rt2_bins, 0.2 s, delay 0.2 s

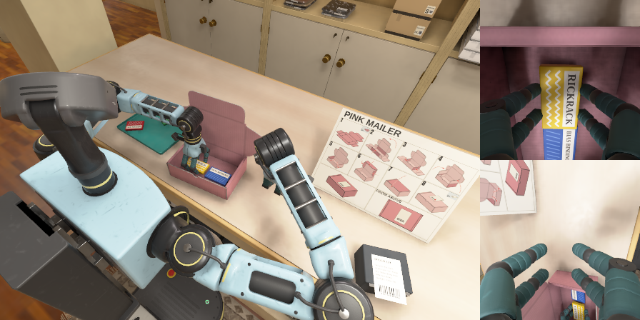R 393 -269 1110, 42 0 -91, -91 0 -42, 29, tips 18 -23 131, 19 23 131, -19 23 131, -19 -23 131. L 398 74 930, 0 0 -100, 99 13 0, 44, tips 18 31 130, 19 -30 131, -19 -30 131, -19 30 131. Base. Camera -55 -415 1701, 55 36 -75, 56 -83 2

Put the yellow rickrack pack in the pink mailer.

0 128 128 128 128 128 128 186 128 128 128 128 128 128 128 128 128 128 128 128 128 128 128 128 128 128 149 128 133 128 128 121 129 128 120 129 128 136 129 128 128 128
